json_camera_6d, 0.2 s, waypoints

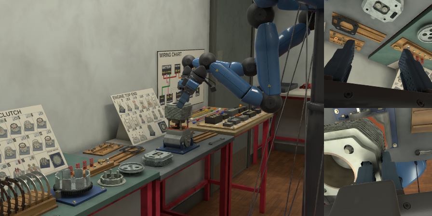R 120 -21 2186, -10 99 7, 52 -1 86, 15. L 86 -20 1845, -50 82 27, -18 21 -96, 68. Base. Camera 1349, 0 -99 -17
{"right": {"position": [0.120, -0.021, 2.186], "rotation": [-0.849, -0.121, 0.514, 0.518, -0.005, 0.855], "gripper": 0.015}, "left": {"position": [0.086, -0.020, 1.845], "rotation": [0.847, 0.529, -0.048, -0.185, 0.209, -0.960], "gripper": 0.068}, "base": [0.000, 0.000, 0.000]}

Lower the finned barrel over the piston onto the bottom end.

{"right": {"position": [0.120, -0.020, 2.186], "rotation": [-0.848, -0.124, 0.516, 0.518, 0.013, 0.855], "gripper": 0.003}, "left": {"position": [0.086, -0.021, 1.845], "rotation": [0.847, 0.530, -0.048, -0.185, 0.209, -0.960], "gripper": 0.068}, "base": [0.000, 0.000, 0.000]}
